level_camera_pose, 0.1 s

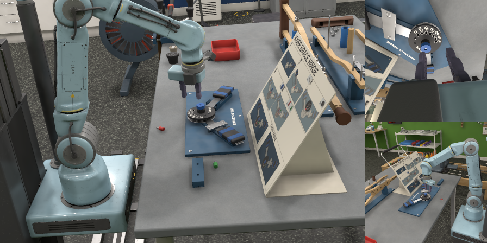R -12 627 1351, 4 99 12, -92 -1 40, 36. Base. Camera 1527, -4 47 88, 100 9 0
R497657588504599512408499540036 B500500500

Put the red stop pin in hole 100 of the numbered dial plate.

R493656587502597524401498515036
